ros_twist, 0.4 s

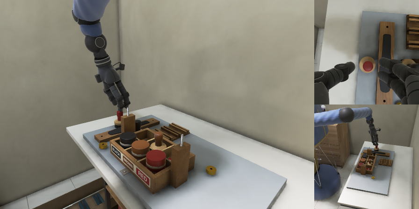R 763 124 133, 30 2 -95, 6 -100 0, 50, tips 0 -37 177, 15 35 178, -15 35 178. Base. Camera 445 -565 376, 58 75 -31, 80 -60 3

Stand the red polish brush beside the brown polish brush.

twist: {linear: {x: -0.001, y: -0.002, z: -0.037}, angular: {x: 0.00, y: 0.00, z: 0.02}}
gripper: {position: 0.039}
thumb: {thumb_x: 0.000, thumb_y: 0.016, thumb_z: 0.000}
index: {index_x: 0.000, index_y: -0.013, index_z: 0.000}
middle: {middle_x: 0.000, middle_y: -0.010, middle_z: 0.000}
cmd_vel: {linear: {x: 0.000, y: 0.000}, angular: {z: 0.000}}
